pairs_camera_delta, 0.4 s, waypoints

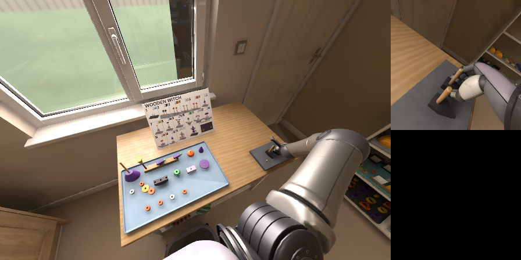R 487 117 791, -16 36 92, 90 -34 29, 19, tips 12 23 104, 19 55 105, 5 55 105, -9 36 47. Base. Head -23 49. Camera 719, 0 -66 -75

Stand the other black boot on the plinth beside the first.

position x=+1 y=+6 z=+6 rotation rx=+0.1 ry=+0.1 rz=+0.0 grip=-15 thumb thumb_x=+1 thumb_y=+13 thumb_z=-4 index index_x=-1 index_y=-7 index_z=-2 middle middle_x=+0 middle_y=-7 middle_z=-3 ring ring_x=+0 ring_y=+0 ring_z=+0 | base forward=+0 left=+0 turn_left=+0.0 | head pan=-0.1 tilt=+0.0
